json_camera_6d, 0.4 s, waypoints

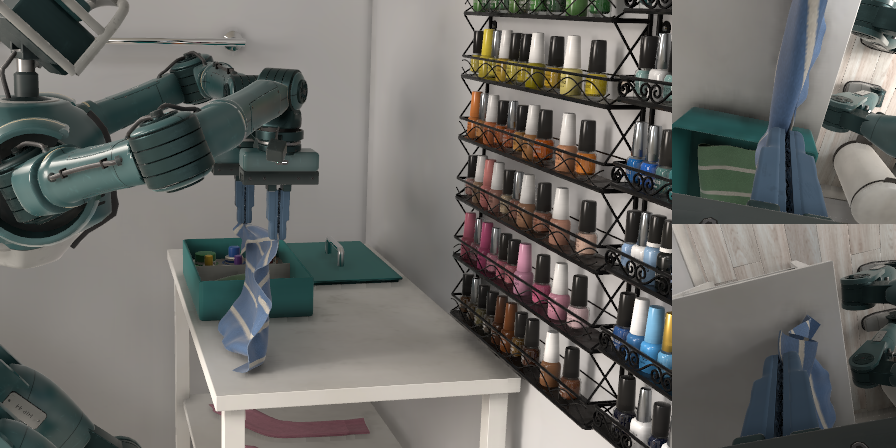R -87 10 1590, -4 98 21, -97 1 -23, 2. L -157 -14 1835, -3 98 19, -98 1 -22, 2. Base. Camera 1273, 2 -98 -20
{"right": {"position": [-0.087, 0.010, 1.590], "rotation": [0.225, 0.214, -0.951, -0.974, 0.011, -0.228], "gripper": 0.002}, "left": {"position": [-0.157, -0.014, 1.835], "rotation": [0.215, 0.195, -0.957, -0.976, 0.013, -0.216], "gripper": 0.002}, "base": [0.000, 0.000, 0.000]}

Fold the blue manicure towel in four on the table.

{"right": {"position": [-0.015, 0.056, 1.615], "rotation": [0.216, 0.206, -0.954, -0.976, 0.019, -0.217], "gripper": 0.000}, "left": {"position": [-0.092, 0.025, 1.861], "rotation": [0.210, 0.200, -0.957, -0.977, 0.018, -0.210], "gripper": 0.003}, "base": [0.000, 0.000, 0.000]}
